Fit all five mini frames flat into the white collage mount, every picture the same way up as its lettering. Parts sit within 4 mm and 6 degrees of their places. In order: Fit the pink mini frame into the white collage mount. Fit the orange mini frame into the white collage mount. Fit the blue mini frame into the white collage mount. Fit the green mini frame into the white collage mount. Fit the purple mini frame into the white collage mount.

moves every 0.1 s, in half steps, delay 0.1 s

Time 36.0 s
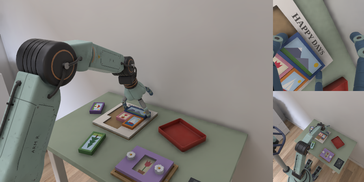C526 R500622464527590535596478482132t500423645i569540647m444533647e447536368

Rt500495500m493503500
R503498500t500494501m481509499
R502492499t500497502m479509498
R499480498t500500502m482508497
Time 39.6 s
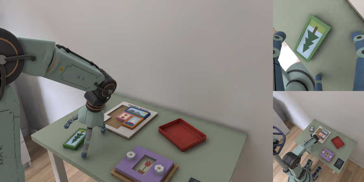C526 R445624413463592513587540470142t500418647i571541647m429541647e432523339

R500486500t500503501i496498501m504498501
R496468501t500507503i490495504m510494504
R475450510500502497500t500503501i496498501m504498501
R450446521t500506502i492495503m508495503
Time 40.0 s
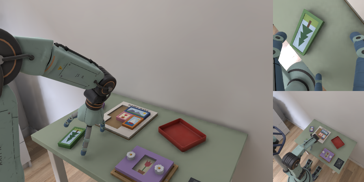C526 R445621413463592513587540470141t500421648i568539648m432539648e431522337

R427468530t500510502i488493503m512493503
R420496535t500498499i502501499m498501499
R441516526t500493497i509505496m491505496
R471522512
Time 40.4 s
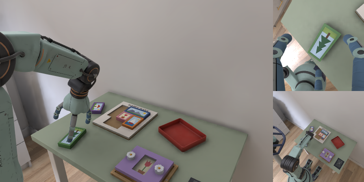C526 R431614419464592513587538469121t500428650i558534651m442534651e431522334

R491516505
R497508502
R498504501
hold
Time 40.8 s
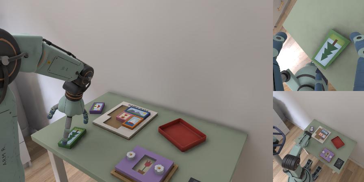C526 R427617421464592513587538469142t500420647i569540647m431540647e432522335

hold
R496500501
R490502503
R484508505
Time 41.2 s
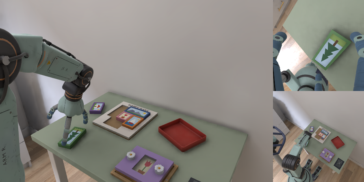C526 R426618421464592514587539469142t500419646i570540647m431540646e432522336

R482516506
R487524505
R495528504
R500524500
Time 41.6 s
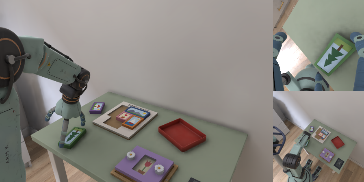C526 R423621422464592513587539469142t500419646i570540647m431540646e433523338

R500514500
R500506500
hold
hold
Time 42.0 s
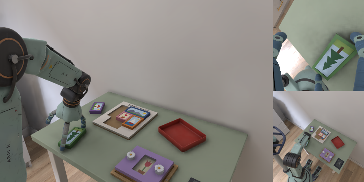C526 R423624422464592514587539469142t500419646i570540647m431540646e433523339

hold
Ri498499500m503498500
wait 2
Ri498499500m504498500
Ri497499500
Ri497499500m504498500
Ri497498500m504498500
Ri497498500m504498500
Ri497498500m504497500
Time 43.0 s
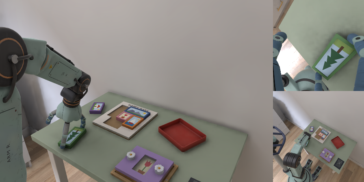C526 R423624422464592514587539469134t500420647i564537647m439535646e433523339

Ri496498500m506497500
Ri495498501m507496501
Rm510496501
Rm511497501
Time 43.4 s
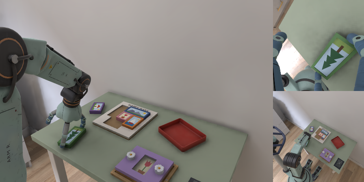C526 R423625422464592514587539469132t500420647i564536646m440533646e433523339

Rm512498501
R500498500m512500501
R501482502
R504464502500494500500
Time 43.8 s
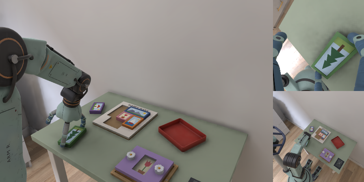C526 R423624422464592514587539469131t500420647i566536646m444532646e433523339

R517456512500470500500
R531458524500446500500
R537472527498432501500
R539484523498426501500
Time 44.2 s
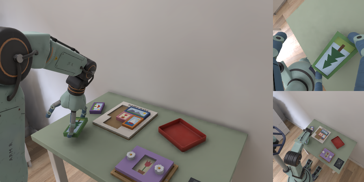C526 R427615425461592503592539494131t500420647i567536646m444533646e434524342

R540492522500422500500
R543494522500422500500
R544496524499422498500
R545500525499424498500
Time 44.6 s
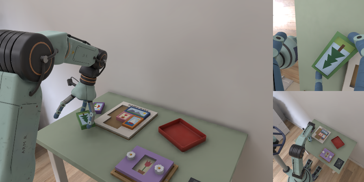C526 R437613430466592481580539546131t500420647i567536646m444533646e438529358

R547500527500424500500
R549500527502424499500
R551500529502424499500
R550500532499424498500
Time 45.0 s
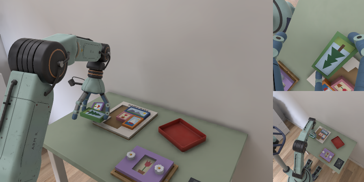C526 R446613435480592468547538580131t500420647i567536646m444533646e440536372

R553502535499422498500
R552502538502424499500
R554500539502424499500
R553500542502424499500
